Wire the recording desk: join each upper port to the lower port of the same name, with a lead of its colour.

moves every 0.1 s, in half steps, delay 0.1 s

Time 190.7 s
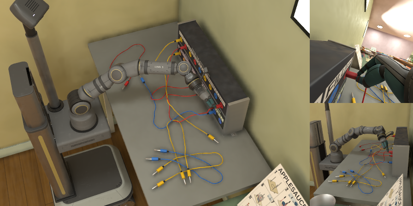C550 R561852533557578476513462408000t510533603i514545604m505537557e453842577

Rt504505499i501494498m500500501
hold
R510508505t504504499i501495498
R504506502t504497500i500503500m500500502
R500506500t504489501i499511500m500499503
R499506498t504486501i499514500m500499503
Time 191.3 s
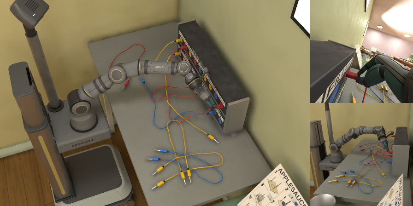C550 R561852533557578476513462408000t509532603i514547605m505536558e453842577

R492500497t503486501i499514500m500500502
R482490492t501492500i500508500m500500502
R463474485500492506500t500498500i500502500m500501501
R442456476502482514500m500501501
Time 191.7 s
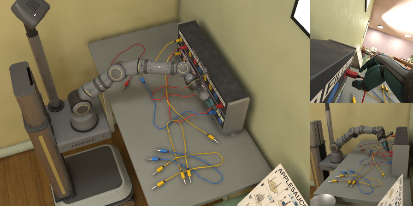C550 R561853533558578476513462408018t513518604i513561605m505536561e451840578

R429454469501470526500
R430466468500458534500
R441486472497452539500
R452502475493448541500
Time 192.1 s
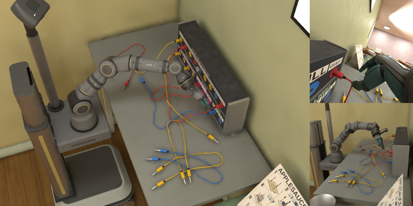C550 R552847529552584483528465411018t513518604i513561605m505537562e442829576

R460512479490446540500
R466518482486446539500
R470522484483444538500
R473524484479444537500
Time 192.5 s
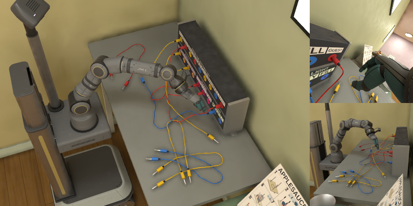C550 R544848526537593492558470424018t513518604i513561605m505537562e435823568

R477528486476442537500
R481532487472440535500
R489536491466436534500
R496540495461434531500
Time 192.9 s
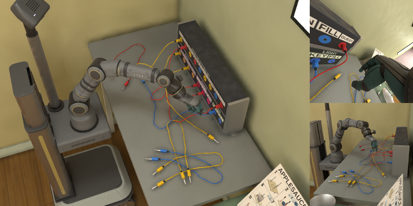C550 R540852524521597489582476448018t513518604i513561605m505537562e432822563

R507542499457430527500
R515546503454428524500
R525550507450426519500
R533554511449426515500
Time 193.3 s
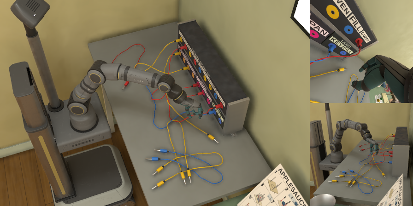C550 R540859523513596475597483485018t513518604i513561605m505537562e433822559

R541556514448426508500
R544558515450428503500
R543556513453432498500
R537556513457436493500
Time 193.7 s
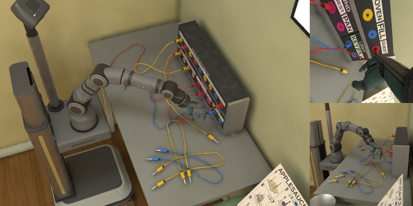C550 R545867524520588456596491527018t513518604i513561605m505537562e436824556

R532556509461440491500
R523556509467448489500
R517546504474458491500
R510536502482470492500
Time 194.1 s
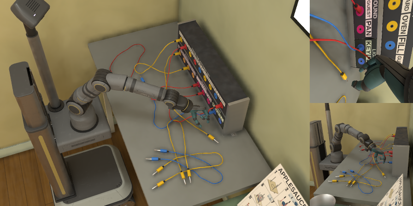C550 R551875525539576448582497557018t513518604i513561605m505537562e437827550

R504522502488480495500
R501516502
hold
R501504502
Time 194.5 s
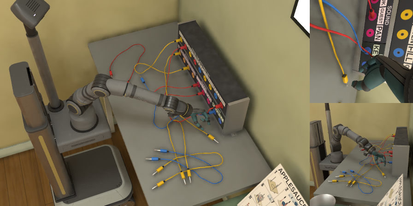C550 R553880526548570448573500568018t513518604i513561605m505537562e437828545

hold
hold
R501504492500498500500t500502500i500498500
R503508482t500503500
R508520467500496500500t501507499i501494499m500500499
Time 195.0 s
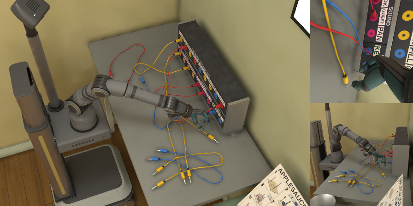C550 R553880526549570448573500569018t513518604i513561605m505537562e437828545

R514530459500494500500t500501500i500501500m500500501
R522540465t500505499i500496499m500500499
R530544477t499497501i499501501m500500501
R530544492
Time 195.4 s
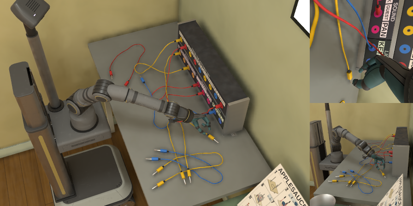C550 R554884520550570449571500570013t513522604i513558605m505537562e439832540

R528540502499498498500t500500501i500500501
R520532504t500505500i500495500
R511522504t500507500i500494500
Rt500506500i500494500
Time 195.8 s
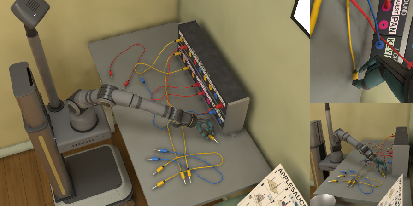C550 R559890519551570449570500571012t513522605i513557606m505537563e443837538

R501506502t500506500i501494500
Rt500506500i501494500
Rt500502499i500498499
Rt501506498i501493498m500500499
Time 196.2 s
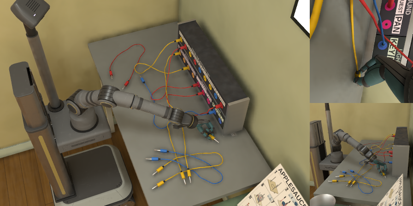C550 R559892520551569449570500571004t512528605i513552606m505537563e444838538

Rt502511496i502489496m500500497
Rt502515495i503486495
Rt502514495i502486495m500500497
R497498500t502514495m500500497
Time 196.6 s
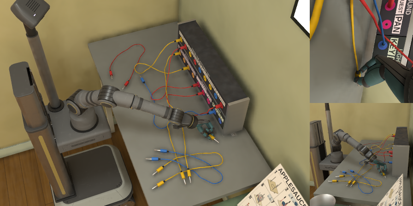C550 R559892520551569449570500571002t513529605i514551606m505537560e444838538

R489492496i502486495
R474480491m500500497
R452454481500498500500
R431426472498496501500
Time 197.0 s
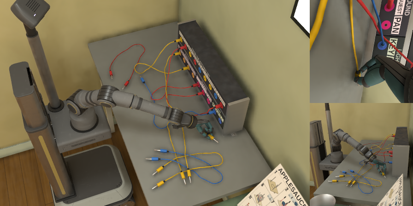C550 R558891519551569449570500571002t513530604i514551606m506537557e443837537

R417396471497492503500m500500498
R412376478495486504500
R412370505495478507500
R411374537492470509500m500500498
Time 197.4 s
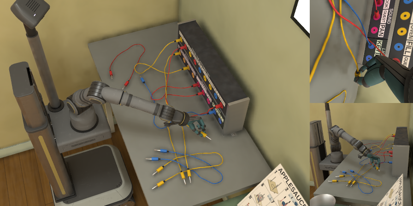C550 R547878515553569450568501573002t513530604i515551606m506537555e432828536

R416392580489464509500
R422414612485458510500
R430436637485454510500
R438450649484452509500
